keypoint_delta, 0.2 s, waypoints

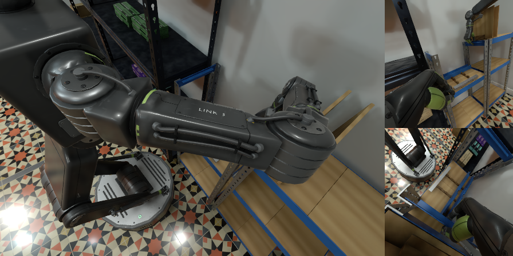R 308 547 346, 31 87 -38, -53 49 69, 1, tips 16 32 124, 17 53 125, 7 45 62, -10 43 56, -22 41 51. L -219 604 509, 47 81 -34, -86 34 -37, 0, tips 14 -42 124, 22 -51 126, 4 -49 125, -12 -51 122, -28 -53 110. Base. Camera 828, 4 83 56, 100 -5 0

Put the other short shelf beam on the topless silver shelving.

R500500501505494492494504506t500491499i499512500m500500502r500499502l500500501 L500500500500500500500500500t500498499i500502500m500501500r500499500
